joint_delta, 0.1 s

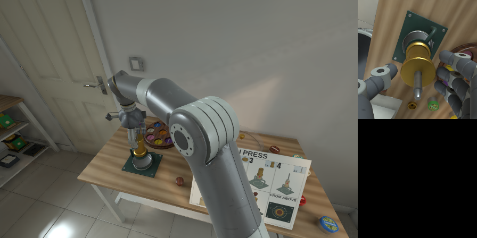R joints -42 31 7 74 -31 91 7, 487 449 206, 0 0 -100, 97 25 -1, 68, tips 0 -47 176, 30 44 178, 0 45 178, -30 44 178. Torso joints 621. Base. Camera 25 170 722, 77 12 -62, 15 -99 0

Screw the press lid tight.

R530503547500473501261499t500500500i500500500m500500500r500500500 B500500500
